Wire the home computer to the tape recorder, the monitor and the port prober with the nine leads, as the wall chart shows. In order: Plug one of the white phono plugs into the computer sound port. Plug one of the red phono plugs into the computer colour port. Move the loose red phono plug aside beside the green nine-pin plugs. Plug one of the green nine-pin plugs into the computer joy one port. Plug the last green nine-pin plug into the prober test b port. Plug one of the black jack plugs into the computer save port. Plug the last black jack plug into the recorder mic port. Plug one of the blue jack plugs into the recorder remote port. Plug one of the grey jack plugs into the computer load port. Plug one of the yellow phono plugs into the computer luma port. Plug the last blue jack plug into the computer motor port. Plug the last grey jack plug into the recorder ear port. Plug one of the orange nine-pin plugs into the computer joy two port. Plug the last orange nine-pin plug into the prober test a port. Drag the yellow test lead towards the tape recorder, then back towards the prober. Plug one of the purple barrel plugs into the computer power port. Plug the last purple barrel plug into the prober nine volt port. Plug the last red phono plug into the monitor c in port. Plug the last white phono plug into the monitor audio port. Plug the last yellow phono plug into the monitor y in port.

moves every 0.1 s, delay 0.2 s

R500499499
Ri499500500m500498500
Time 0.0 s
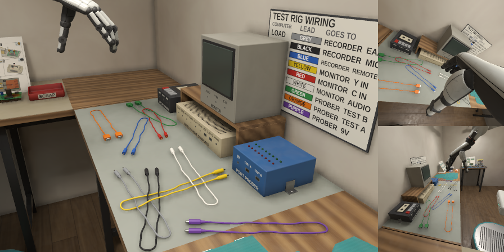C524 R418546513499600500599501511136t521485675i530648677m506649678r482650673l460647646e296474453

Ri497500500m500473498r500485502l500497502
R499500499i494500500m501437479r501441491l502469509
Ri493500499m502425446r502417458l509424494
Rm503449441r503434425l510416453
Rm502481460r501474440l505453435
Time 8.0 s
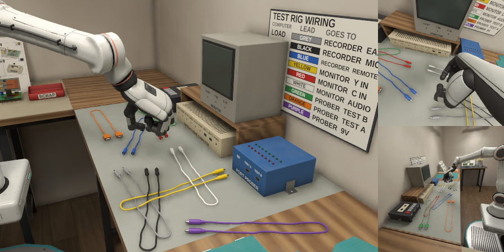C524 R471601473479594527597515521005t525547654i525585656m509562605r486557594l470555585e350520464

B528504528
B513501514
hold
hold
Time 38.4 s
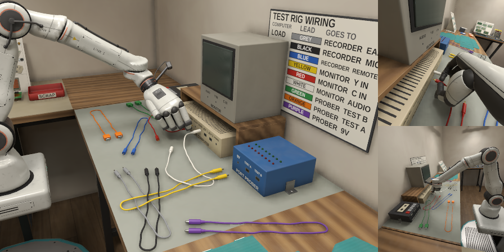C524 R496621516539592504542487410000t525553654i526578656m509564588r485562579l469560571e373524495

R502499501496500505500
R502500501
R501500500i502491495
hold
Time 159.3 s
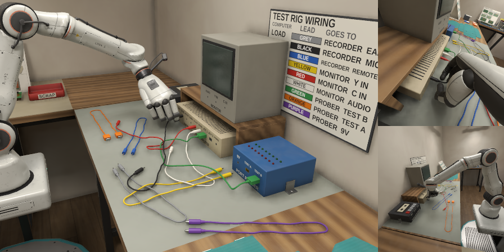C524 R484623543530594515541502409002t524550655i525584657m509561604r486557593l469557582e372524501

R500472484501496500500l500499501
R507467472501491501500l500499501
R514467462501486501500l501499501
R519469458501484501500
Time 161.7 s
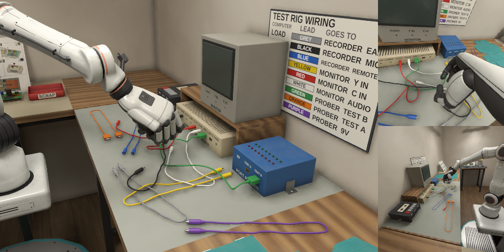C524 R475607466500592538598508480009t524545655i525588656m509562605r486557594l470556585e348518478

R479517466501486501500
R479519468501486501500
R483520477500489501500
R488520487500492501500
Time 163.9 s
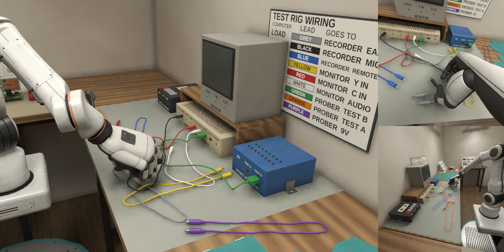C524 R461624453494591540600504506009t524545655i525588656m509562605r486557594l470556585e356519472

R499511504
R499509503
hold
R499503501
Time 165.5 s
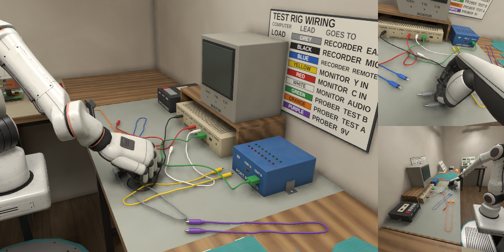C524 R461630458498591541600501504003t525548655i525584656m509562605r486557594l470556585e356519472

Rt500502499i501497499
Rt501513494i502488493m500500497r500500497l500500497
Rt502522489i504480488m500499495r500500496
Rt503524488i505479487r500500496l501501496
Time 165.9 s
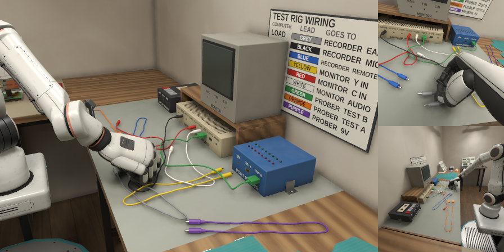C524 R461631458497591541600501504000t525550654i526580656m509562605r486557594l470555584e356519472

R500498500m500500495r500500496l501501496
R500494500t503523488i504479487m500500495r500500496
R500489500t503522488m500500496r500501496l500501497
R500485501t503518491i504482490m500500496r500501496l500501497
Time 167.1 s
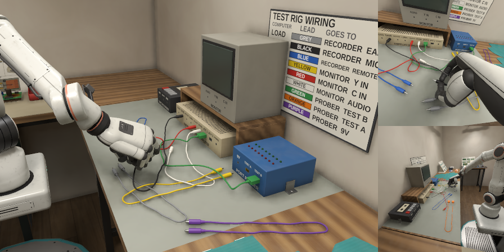C524 R461620460497591541600501505000t524553654i526578656m509563589r486560579l469560572e351518476

hold
hold
hold
R498500497
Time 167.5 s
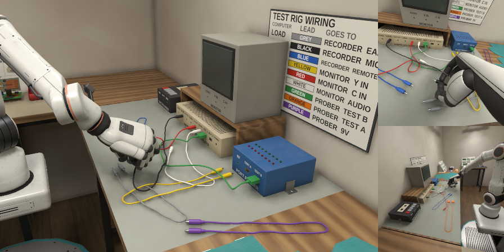C524 R461620460497591542600501505000t524553654i526578656m509564588r485561579l469560572e351518476

R497501494
R499500498
R502498506
R504496513
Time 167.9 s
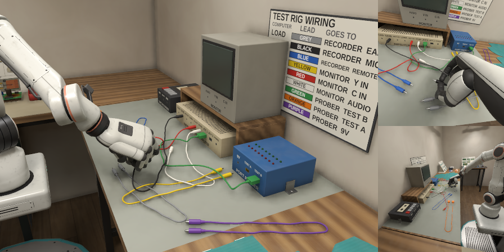C524 R460621458498591542600501504000t524553654i526578656m509564588r485561579l469560572e351518476

R505495518
R506494523
R507492529500501500500
R508491533
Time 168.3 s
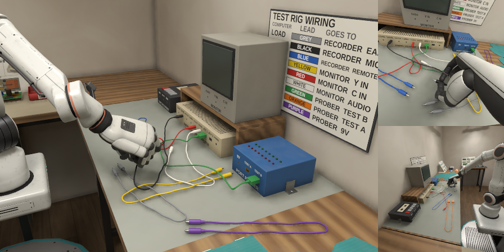C524 R462619464497591541600501505000t524553654i526578656m509564588r485561579l469560572e349518477

R507491536500502500500t502512495i502489494
R507491538500502499500t503515493i503486492l501500501
R506490540500503499500t503517491i503484490
R504492541500503499500t503519490i503482489
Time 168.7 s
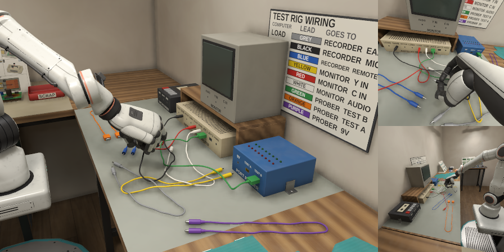C524 R466616479497591541600502502000t524553654i526578656m509564588r485561579l469560572e344518480

R503493543501504499500t503522488i501479487
R500494543501504499500t504524486i500477485
R498495543501505499500t505524486
R495497543501506500500
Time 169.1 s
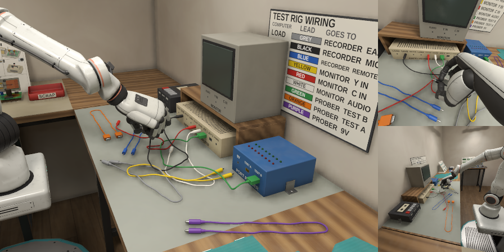C524 R468613495500591541600501498000t523553654i528578657m509564589r485561579l469560572e340518480

R493499542500506500500
R493499536500507500500
R494499530501508499500
R494500527501508500500
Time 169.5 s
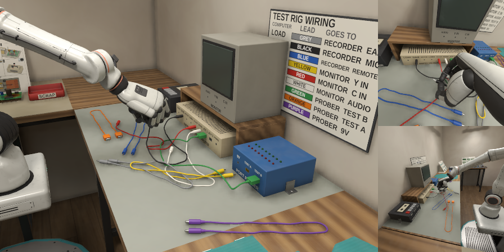C524 R466612515503592540599501489000t523553654i527578657m509564589r485561579l469560572e334519478

R493499525501507500500
R494498524501507500500
R493499523501508500500
R494500523501508500500
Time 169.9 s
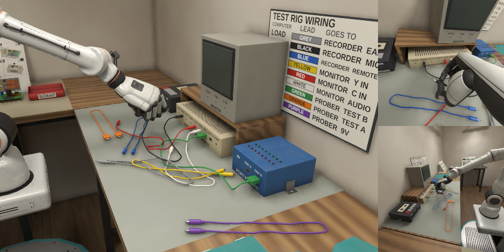C524 R464612526508591540598501478000t523553654i527578657m509564589r485561579l469560572e332519475

R493500526501509500500
R492500529501511501500
R491499530500512500500
R491499534500513500500
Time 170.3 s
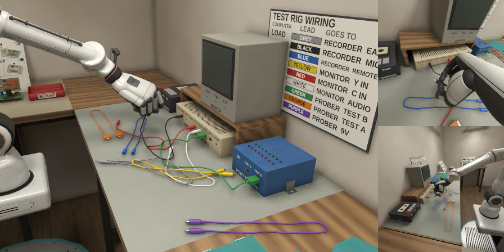C524 R461612537513591539594501465000t523553654i527578657m509564589r485561579l469560572e335519473

R491500537501514500500
R491500537501514500500
R490501535500513500500
R491502534500513501500
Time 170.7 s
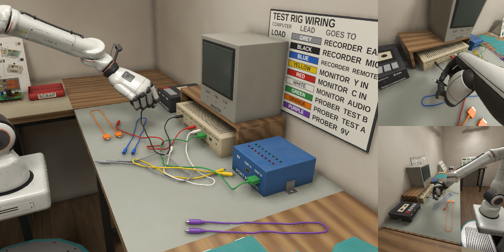C524 R458612550521591536586501449000t523553654i527578657m509564589r485561579l469560572e342518476

R491504534501514501500
R491504534501514501500
R492503534501513501500
R494498534501510501500t507524486i505478485
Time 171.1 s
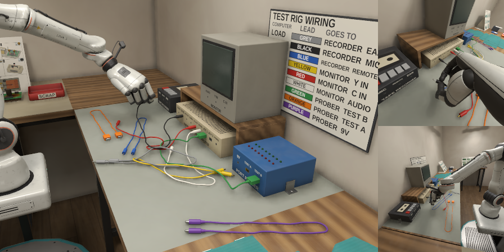C524 R454613567529591530571500430000t523553654i527578657m509564589r485561579l469560572e353519491

R494497538501509501500
R491501543501511501500
R490509545501512500500
R495518542501512500500
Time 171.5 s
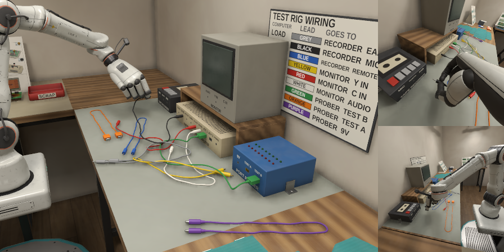C524 R451612583533591525558501419000t524553654i526578657m509564589r485561579l469560572e360524507

R504522534501510500500
R513517522501507501500
R517509512501503501500
R516504507501501500500
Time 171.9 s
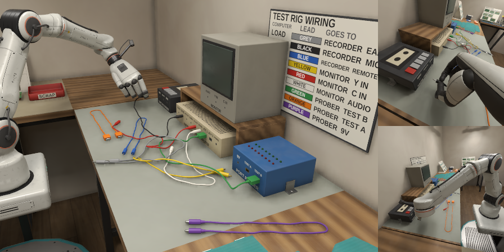C524 R450620600537591519543501410000t524553654i526578657m509564589r485561579l469560572e367534526

R512502504
Rt505523487
Rt505519490i504482489m500500499r500501499l500500499
Rt504515492i503486491m500501498r500502498l500501498
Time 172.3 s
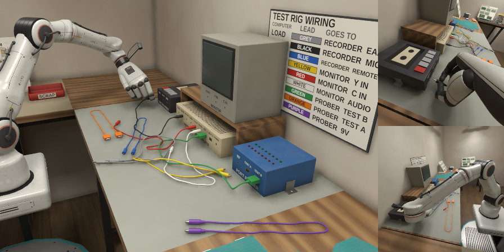C524 R456622603537591518541501409000t524553654i526578656m509564589r485561579l469560572e370538530

R500499499t503511494i502490494
Rr500500499l501500500
Rm500499501r500499501l501499501
hold
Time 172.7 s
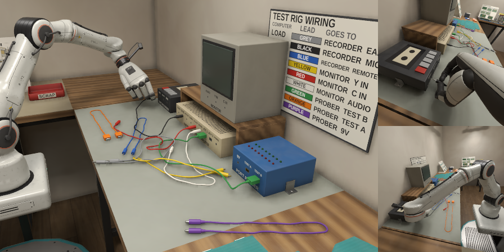C524 R456622603537591519542502409000t525553654i526578656m509565587r486562578l468561570e370538529

hold
R499498498
hold
hold
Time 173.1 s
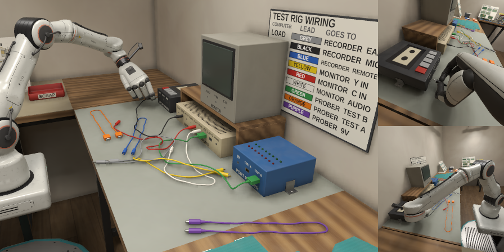C524 R456622603537591519542502409000t525552654i526578656m509564588r486561579l469560571e370538529

hold
hold
R499499498
hold
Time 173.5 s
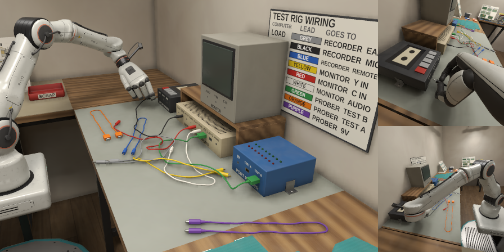C524 R456622603537591519542502409000t525552654i526578656m509564588r486561579l469560571e370537529

hold
hold
hold
hold
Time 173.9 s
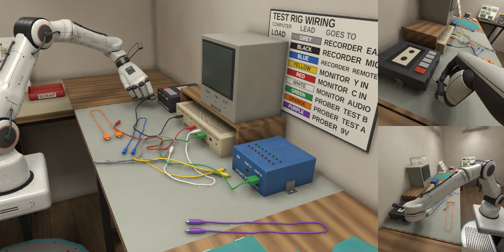C524 R456622602537591519542502409000t525552654i526578656m509564588r486561579l469560571e370537529

hold
hold
R502498500498500506500
R504498500495499512500
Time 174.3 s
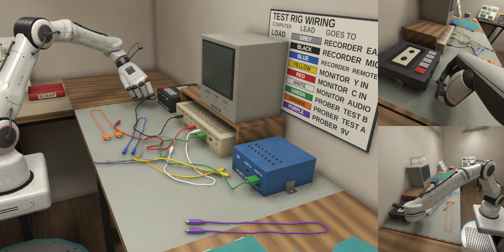C524 R456622602537591519542502409000t525552654i526578656m509564588r486561579l469560571e370537529

R505499500494499513500t503512494i502489493m500500501l501500501
R504500500495499510500t504515493i503486492
R503499500498499506500t503512494i502489494
R503499500
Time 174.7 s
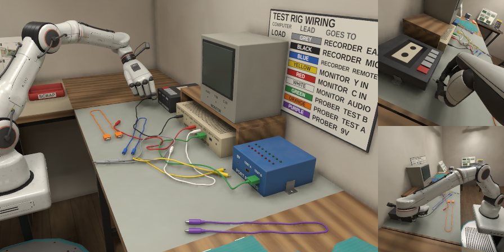C524 R457622603521597512542502409000t525552654i526578656m509564588r486561579l469560572e375543534

Rt503511494i502490494
R500499500500500499500
hold
hold
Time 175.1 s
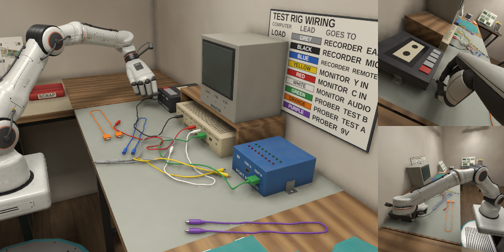C524 R458622603519597512543502410000t525552654i526578656m509564589r486561579l469560572e376544534

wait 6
R501498499
R502498499
R502499499
R503500500
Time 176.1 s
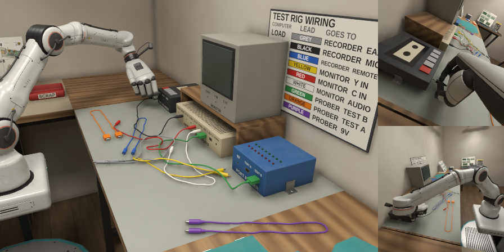C524 R458622603520597512543502410000t525552654i527578656m509564589r486561579l469560572e377544534

R504499501
R504498501
R503498500
R502499499t503514493i502488493
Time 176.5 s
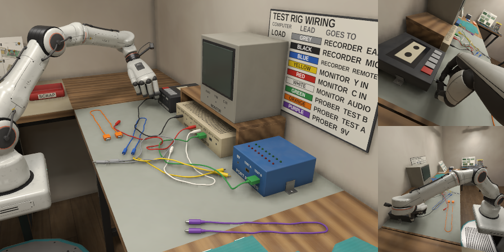C524 R460622604520597511543502410000t525552654i527578656m509564589r486561579l469560572e377545535

Rt503516492i502485491
Rt504519490i503483489
Ri504484490
Rt504519490i504483490
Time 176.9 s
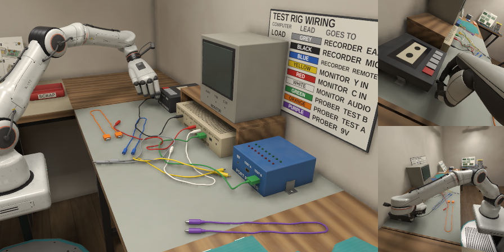C524 R460622604520597512543502410000t525552654i526578656m509564589r486561579l469560572e378546535

Rt504521489i504481488
R500499499t505527484i506476483
R501500499t506530482i507473481
R503500500t506532481i507471480
R504499501500501499500
R505499501t506532480i507471479
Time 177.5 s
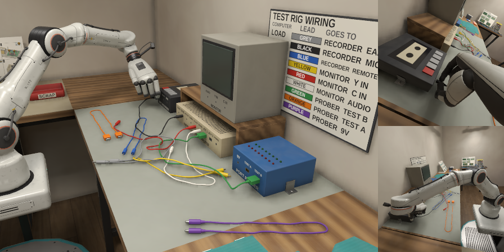C524 R460622604520597512543502410000t525553654i526577656m509564589r486561579l469560572e378546536

R507499502500500500500
R508499502
R508499502
R509499503t505531480
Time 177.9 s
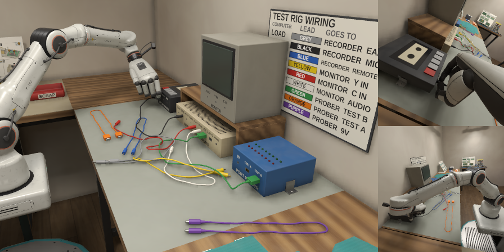C524 R462622605520597511542502409000t524553655i526578657m509564589r486561579l469560572e379548537

R509499503
hold
hold
hold
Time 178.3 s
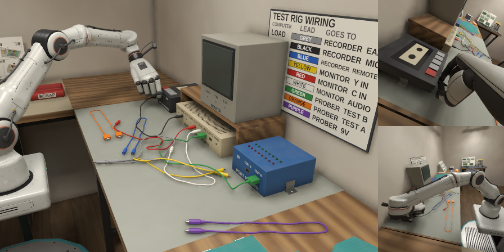C524 R462622605520597511542502409000t522554654i526578657m509564589r486561579l469560572e379549537

R504499500t504516491i504483490
R500499499t501500500i500499500
R499499499t500499500i500501500
R499499499t500498500i500502500
R496500497501500499500t500498500i500502500
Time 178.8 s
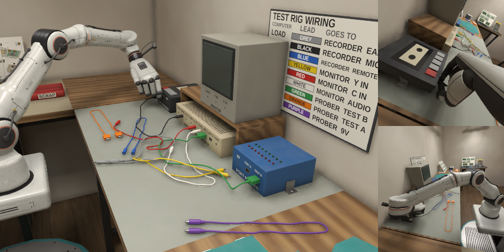C524 R462622605521597512542502409000t522553655i526578657m509564589r486561579l469560572e379547537

R492500496502501497500t500497500i499503500
R489500495502501496500t501496500i499506500m500498506r500498505l501498504
R489500495502501496500t502497500i500504499m500497510l500498504
R489501494502501496500t502500500i500501499m500498511r500497509l501497508
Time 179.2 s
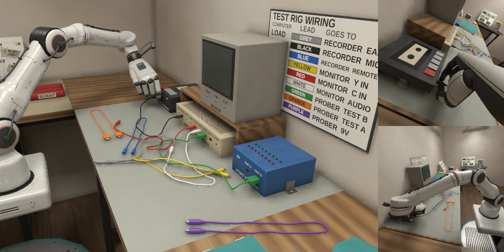C524 R461622605524596513542502409002t522550655i525582657m509564589r486561579l469560572e376544535

R490501494502501496500m499500509r500499506l500499505
R494500496m499500503r500500505l500500504
Rm500500503r500500503l501500502
Rm500501503r500500503l501500502
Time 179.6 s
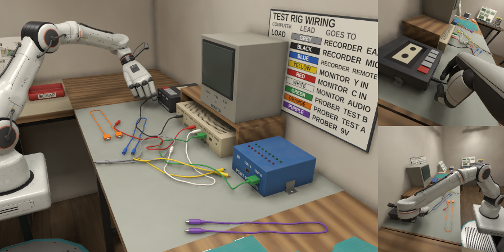C524 R457623603530594515541502409003t524549655i525585657m509561602r486558589l469557580e373540531

Rm500501503l501500502
Rr500499502l500500502
Rl500499502
R499498498t501497500i500503500r500499501
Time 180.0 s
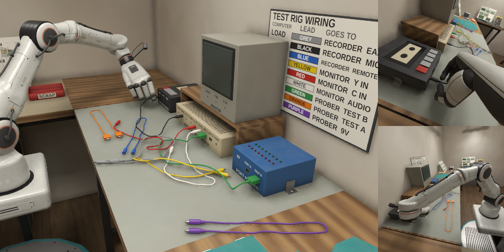C524 R457623603529594515541502409003t524549655i525585657m509562605r486558593l469556584e373540532

R497491497l501499501
R494483494500501500500
R492478482499506500500
R492478468498513501500
R493483457497519502500
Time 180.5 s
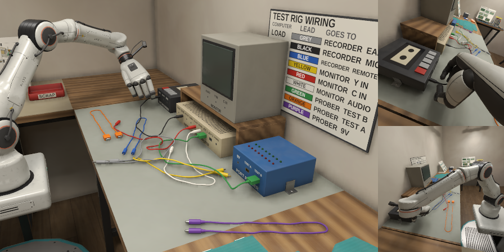C524 R455618601530594514539502408008t525546655i525587657m509562605r486557594l470555585e371538529

R494488451497523502500
R495492447496525502500
R496494447496525502500
R497496448496524503500
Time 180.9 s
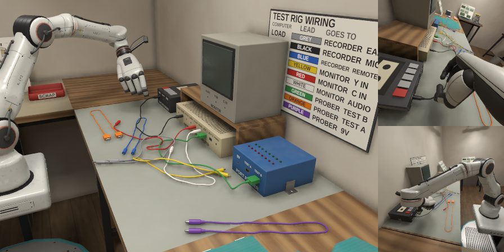C524 R452612582530595503511499401008t525546655i525587657m509562605r486557594l470555585e372534524

R497497447495525503500
R497499445495525502500
R497501446495525502500
R498501445496526503500
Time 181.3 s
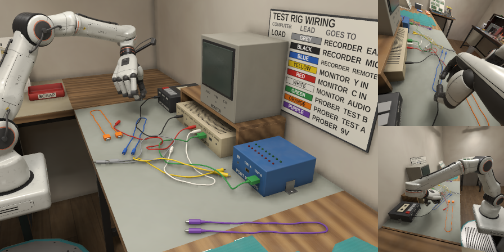C524 R450610559526596488476494403008t525546655i525587657m509562605r486557594l470555585e376533518

R498502446496525503500
R498504446496524503500
R497506446495525503500
R498507445495525502500
